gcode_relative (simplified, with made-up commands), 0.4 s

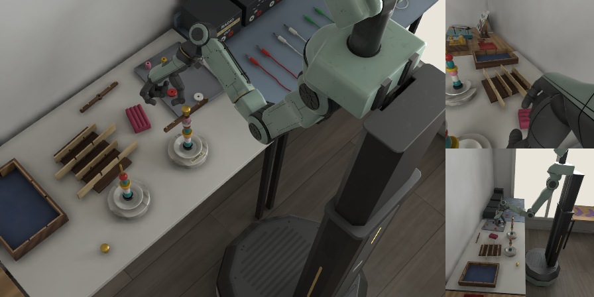R 575 96 135, -34 34 -88, 70 71 1, 28, tips 22 24 130, 22 88 130, 8 53 90, -13 49 80. Base. Camera -325 785 1726, 35 -38 -85, -71 -70 2

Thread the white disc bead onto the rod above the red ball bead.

G91 G1 X13.6 Y-81.7 Z-38.6 A-0.1 B0.3 C5.6 S26.2
M100 (thumb) 0.6 1.7 -2.5
M100 (index) 0.5 -0.1 -0.7
M100 (middle) 0.0 0.0 -1.5
M100 (ring) 0.0 -0.6 -0.7
